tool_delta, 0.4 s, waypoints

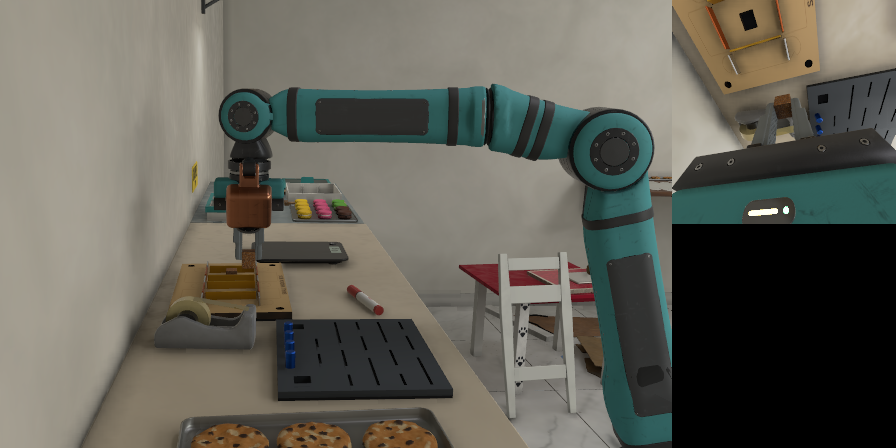R -137 279 1093, 0 100 -1, 99 1 12, 21. Base. Camera 404, 1 20 98, 100 -3 0

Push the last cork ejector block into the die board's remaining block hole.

R604471526499501498479 B500500500
